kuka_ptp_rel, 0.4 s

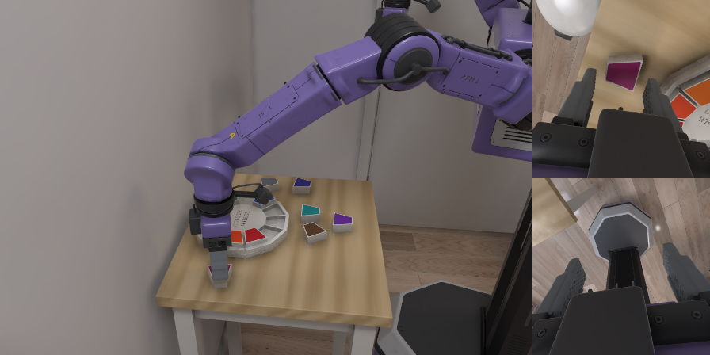R joints 141 31 71 116 102 98 -136, 355 -55 293, 0 0 -100, 0 -100 0, 94. L joints 123 37 -9 62 4 -64 19, 531 566 52, 0 0 -100, 50 -86 0, 58. Torso joints 696. Camera 204 1088 606, 34 -78 -52, -92 -40 -1

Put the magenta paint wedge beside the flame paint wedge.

R: PTP_REL {A1 0.03, A2 0.05, A3 0.03, A4 0.08, A5 0.01, A6 -0.01, A7 0.05}
L: PTP_REL {A1 -3.47, A2 0.36, A3 1.39, A4 -1.58, A5 0.12, A6 1.62, A7 -1.32}
